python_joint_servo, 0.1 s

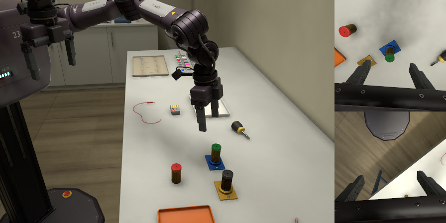R joints 159 15 -108 117 -55 59 -159, 307 11 323, 0 0 -100, 0 100 0, 110. L joints 110 21 -121 53 -72 24 124, 675 233 153, 17 0 -99, 1 100 0, 80. Torso joints 665. Camera 932 -433 600, -45 74 -51, 86 52 0
right.servo_j([2.773, 0.260, -1.880, 2.035, -0.955, 1.032, -2.781])
right.gripper.move(0.110)
left.servo_j([1.914, 0.361, -2.118, 0.933, -1.264, 0.415, 2.158])
left.gripper.move(0.080)
torso.move(0.665)

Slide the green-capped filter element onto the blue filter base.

finish()
